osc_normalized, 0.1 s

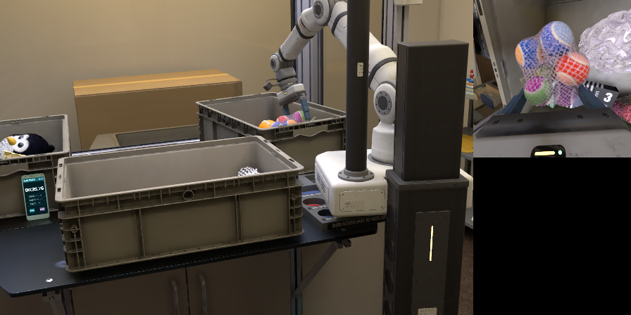R 577 204 172, -34 -22 -91, 78 48 -41, 97. Base. Camera -1403 472 626, 96 -2 -28, -3 -100 -5

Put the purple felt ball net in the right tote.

[-0.029, -0.016, -0.121, 0.000, 0.000, 0.000, -0.59, 0.000, 0.000, 0.000]
